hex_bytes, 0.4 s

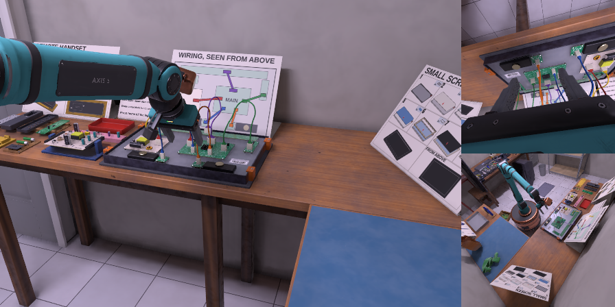R -122 406 921, 16 85 50, -95 0 31, 70. Base. Camera 1347, 0 44 90, 100 1 0

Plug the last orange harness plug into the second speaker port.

75887A5728068397FC5C4800800800
